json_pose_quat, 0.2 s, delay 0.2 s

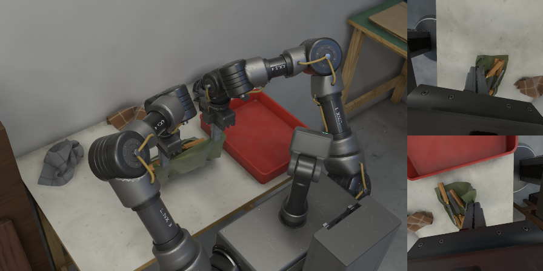R 433 -70 166, 0 0 -100, -100 2 0, 2. L 435 117 166, 1 0 -100, 100 -2 1, 2. Base. Camera -388 659 1212, 56 -46 -69, -61 -79 3
{"right": {"position": [0.433, -0.070, 0.166], "rotation": [0.002, -0.699, 0.715, -0.001], "gripper": 0.002}, "left": {"position": [0.435, 0.117, 0.166], "rotation": [0.003, 0.713, 0.701, 0.003], "gripper": 0.002}, "base": [0.000, 0.000, 0.000]}

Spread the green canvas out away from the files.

{"right": {"position": [0.392, -0.068, 0.139], "rotation": [0.001, -0.699, 0.715, 0.001], "gripper": 0.000}, "left": {"position": [0.396, 0.118, 0.139], "rotation": [0.002, 0.713, 0.701, 0.001], "gripper": 0.000}}
